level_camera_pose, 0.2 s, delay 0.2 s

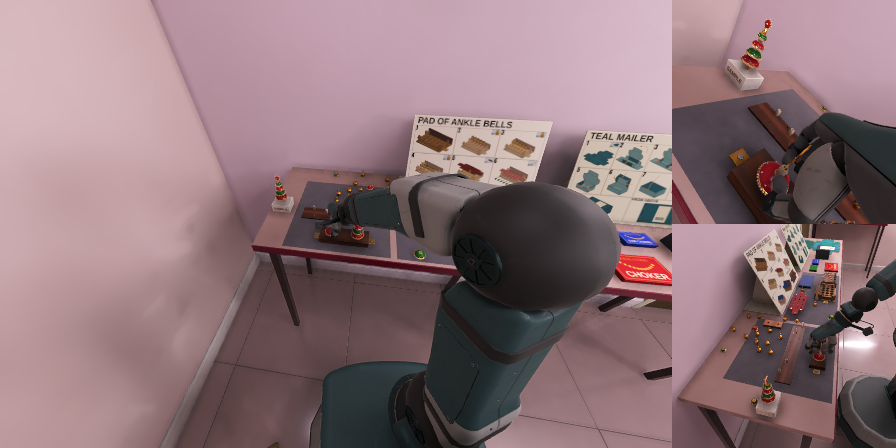R -13 540 506, -15 99 5, -17 -7 98, 8, tips 18 30 106, 18 64 108, 7 44 74. Base. Camera 579, 0 71 70, 100 0 0
R497635376485599505483493598008t500500500i500500500m500500500 B500500500

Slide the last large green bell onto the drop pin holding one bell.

R498620376485599504484493599009t499497500i499503500
